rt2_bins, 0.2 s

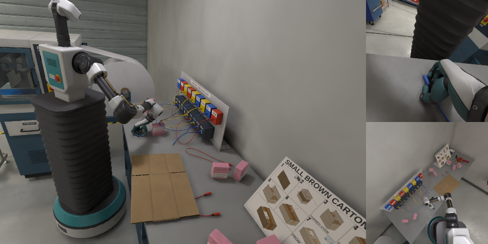R 164 -387 -4, -27 -13 -95, -42 91 -1, 13, tips 17 27 106, 17 65 107, 7 43 74, -10 40 66, -21 39 60. Base. Camera -752 -1154 764, 79 39 -47, 48 -87 9

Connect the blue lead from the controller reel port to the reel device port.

0 128 128 128 128 128 128 231 128 129 128 128 126 128 128 128 128 128 128 128 128 128 128 128 128 128
